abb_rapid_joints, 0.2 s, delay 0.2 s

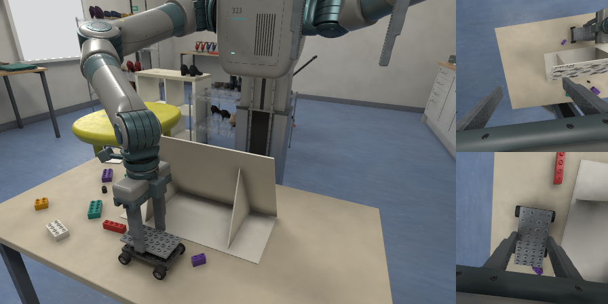R joints 78 11 -107 69 86 -67 -30, 674 -37 809, 0 0 -100, -100 0 0, 63. L joints 114 50 -95 108 109 -99 58, 551 287 1215, 0 0 -100, 0 -100 0, 128. Torso joints 782. Base. Camera 1050 301 1249, -84 -34 -42, -39 92 3
T_ROB_R: MoveAbsJ [78.2,11.2,-107.2,68.6,85.5,-67.3,-29.7], vmax, fine, tool0;
T_ROB_R: g_MoveTo 62.9;
T_ROB_L: MoveAbsJ [114.1,50.5,-94.7,107.6,108.7,-98.5,57.9], vmax, fine, tool0;
T_ROB_L: g_MoveTo 128.0;
Set_torso [782.0];
Set_base [0.0,0.0,0.0];

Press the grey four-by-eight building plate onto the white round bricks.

T_ROB_R: MoveAbsJ [76.8,10.5,-107.3,66.6,85.1,-66.6,-30.7], vmax, fine, tool0;
T_ROB_R: g_MoveTo 46.4;
T_ROB_L: MoveAbsJ [113.9,50.3,-94.8,107.2,108.6,-98.5,57.7], vmax, fine, tool0;
Set_base [0.0,0.1,0.0];
